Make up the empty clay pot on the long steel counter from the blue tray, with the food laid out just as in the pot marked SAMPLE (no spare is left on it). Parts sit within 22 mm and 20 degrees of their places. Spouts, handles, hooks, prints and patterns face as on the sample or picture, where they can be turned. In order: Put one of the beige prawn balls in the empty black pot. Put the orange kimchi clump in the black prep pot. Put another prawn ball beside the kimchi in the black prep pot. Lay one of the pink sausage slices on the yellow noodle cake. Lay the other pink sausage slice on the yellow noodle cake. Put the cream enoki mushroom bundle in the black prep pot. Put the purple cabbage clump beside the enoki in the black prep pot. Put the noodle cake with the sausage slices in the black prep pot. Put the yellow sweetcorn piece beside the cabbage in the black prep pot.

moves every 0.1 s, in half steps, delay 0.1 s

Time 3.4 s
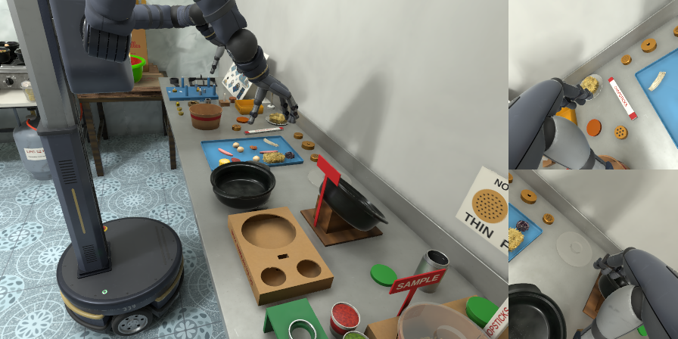C531 R521579449500600500591500541096t515488623i521606624m504606625r487607622l472604602e451470420 L482574557500600500409500459096t515512623i521394624m504394625r487393622l472396602e423535618

hold
B500500497
B501500490
B502500479
R500500497 B503500468
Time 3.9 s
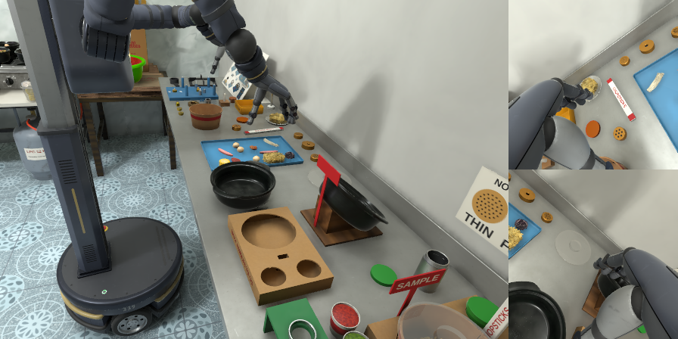C531 R521578447500600500592500540096t515488623i521606624m504606625r487607622l472604602e451470420 L483574555500600500408500460096t515512623i521394624m504394625r487393622l472396602e424535618

L501500496 B504500457
B505500449
R500500497 B506500441
B506500434
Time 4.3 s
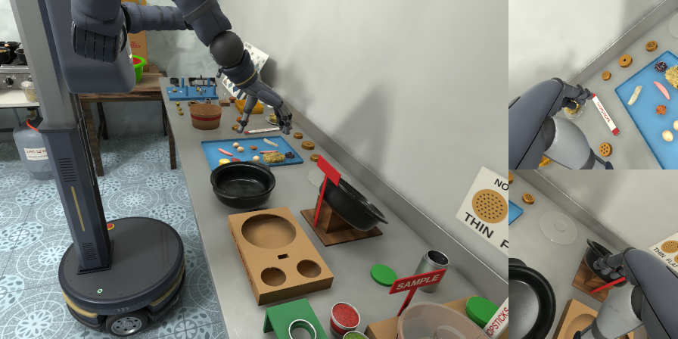C531 R514579428500600500596500527096t515488623i521606624m504606625r487607622l472604602e442470412 L491574540500600500404500473096t515512623i521394624m504394625r487393622l472396602e439536612

R498500499 L501500498 B507500428
B507499424
B508499421
B508499419
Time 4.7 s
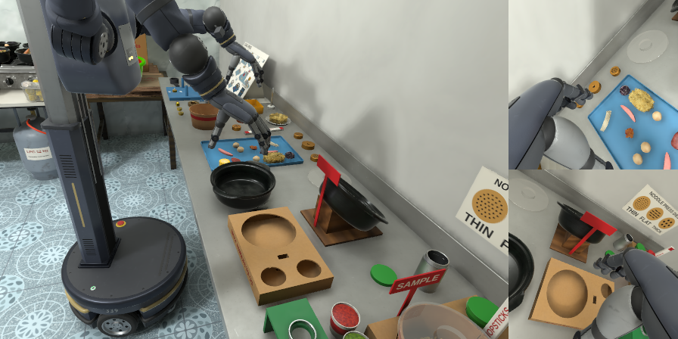C531 R498579401500600500600500506096t515488623i521606624m504606625r487607622l472604602e425470400 L500574515500600500400500494096t515512623i521394624m504394625r487393622l472396602e464536596

B508499418
B507499419
B507499422
B507499426
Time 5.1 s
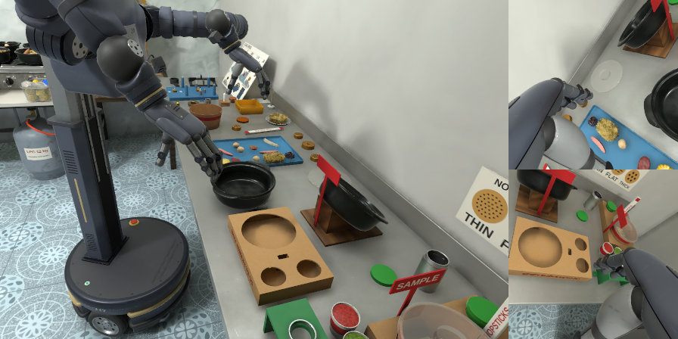C531 R474579375500600500598500482096t515488623i521606624m504606625r487607622l472604602e403470392 L504574485500600500402500518096t515512623i521394624m504394625r487393622l472396602e488536573

B507499431
B506499438
B505500446
B504500454
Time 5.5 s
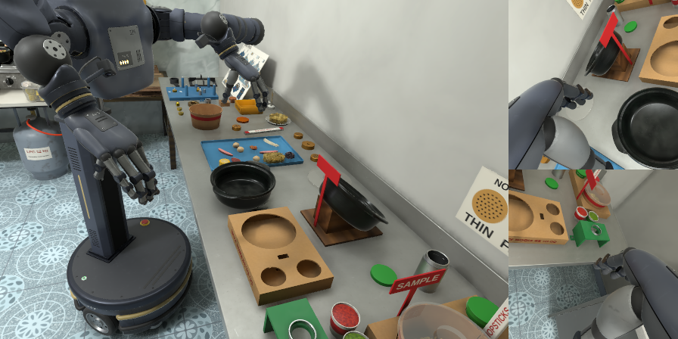C531 R450579358500600500593500463096t515488623i521606624m504606625r487607622l472604602e383470389 L501574461500600500407500537096t515512623i521394624m504394625r487393622l472396602e504535549

L499498504 B504500463
R502498501 B503500473
B501500484
R505500504 L503500503 B500500493
